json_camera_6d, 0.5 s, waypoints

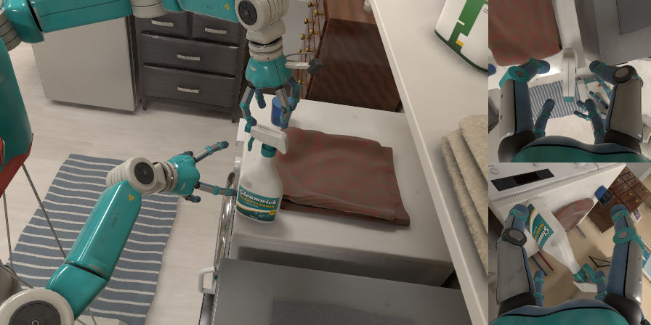R -75 23 911, 58 -4 81, 44 -83 -35, 126, tips 0 -73 123, 72 0 123, 0 72 123, -72 0 123. L 56 -99 826, 12 76 64, 44 54 -72, 73, tips 0 43 123, 43 0 123, 0 -43 123, -43 0 123. Camera 1660, 11 -71 -69
{"right": {"position": [-0.075, 0.023, 0.911], "rotation": [-0.686, -0.562, 0.462, 0.440, -0.826, -0.351], "gripper": 0.126, "thumb": [0.000, -0.073, 0.123], "index": [0.072, 0.000, 0.123], "middle": [0.000, 0.072, 0.123], "ring": [-0.072, 0.000, 0.123]}, "left": {"position": [0.056, -0.099, 0.826], "rotation": [0.889, -0.372, 0.267, 0.441, 0.536, -0.720], "gripper": 0.073, "thumb": [0.000, 0.043, 0.123], "index": [0.043, 0.000, 0.123], "middle": [0.000, -0.043, 0.123], "ring": [-0.043, 0.000, 0.123]}}

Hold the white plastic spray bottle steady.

{"right": {"position": [-0.071, 0.021, 0.914], "rotation": [-0.687, -0.562, 0.462, 0.440, -0.827, -0.351], "gripper": 0.126, "thumb": [0.000, -0.073, 0.123], "index": [0.072, 0.000, 0.123], "middle": [0.000, 0.072, 0.123], "ring": [-0.072, 0.000, 0.123]}, "left": {"position": [0.066, -0.086, 0.836], "rotation": [0.889, -0.372, 0.267, 0.441, 0.536, -0.720], "gripper": 0.062, "thumb": [0.000, 0.038, 0.123], "index": [0.038, 0.000, 0.123], "middle": [0.000, -0.038, 0.123], "ring": [-0.038, 0.000, 0.123]}}
